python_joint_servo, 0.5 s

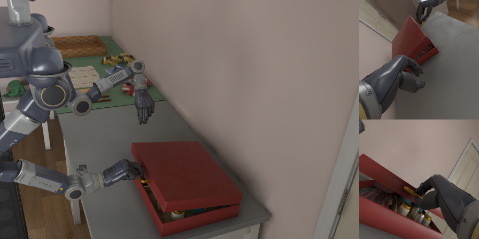R joints -3 -42 -2 95 6 42 -6, 356 -186 138, 85 0 -53, 53 0 85, 0, tips 15 40 123, 24 52 125, 6 51 124, -10 43 56, -22 42 51. L joints 10 31 0 78 39 -111 -86, 477 166 167, 0 0 -100, 0 100 0, 18, tips 15 -30 124, 23 -63 125, 6 -64 125, -10 -40 66, -21 -39 60. Torso joints 684. Base. Camera 25 -1226 952, 37 80 -47, 92 -39 5
right.servo_j([-0.048, -0.727, -0.027, 1.658, 0.102, 0.737, -0.101])
right.gripper.move(0.000)
right.move_thumb(0.015, 0.040, 0.123)
right.move_index(0.024, 0.052, 0.125)
right.move_middle(0.006, 0.051, 0.124)
right.move_ring(-0.010, 0.043, 0.056)
right.move_little(-0.022, 0.042, 0.051)
left.servo_j([0.168, 0.544, -0.001, 1.363, 0.687, -1.934, -1.493])
left.gripper.move(0.018)
left.move_thumb(0.015, -0.030, 0.124)
left.move_index(0.023, -0.063, 0.125)
left.move_middle(0.006, -0.064, 0.125)
left.move_ring(-0.010, -0.040, 0.066)
left.move_little(-0.021, -0.039, 0.060)
torso.move(0.684)
base.move(0.000, 0.000, 0.000)

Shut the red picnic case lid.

right.servo_j([-0.054, -0.688, -0.025, 1.526, 0.097, 0.859, -0.089])
right.move_thumb(0.013, 0.057, 0.117)
right.move_index(0.021, 0.041, 0.121)
right.move_middle(0.006, 0.046, 0.122)
right.move_ring(-0.011, 0.042, 0.056)
right.move_little(-0.021, 0.041, 0.052)
left.servo_j([0.168, 0.542, -0.001, 1.367, 0.687, -1.934, -1.492])
left.move_thumb(0.015, -0.031, 0.125)
